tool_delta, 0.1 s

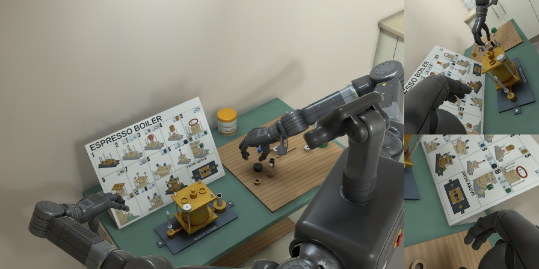R 110 1182 1208, -9 99 15, -96 -12 26, 32, tips 15 23 124, 24 70 125, 6 71 125, -10 40 66, -21 39 60. L -317 1072 857, 19 96 21, -61 28 -74, 96, tips 15 12 123, 21 -106 124, 4 -106 125, -13 -107 122, -28 -104 102. Base. Camera 1281, -4 66 75, 100 6 0

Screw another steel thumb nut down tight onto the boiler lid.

R474488511498498480501t500500500i500500500m500500499r500500500l500500499 L499500500 B500500500
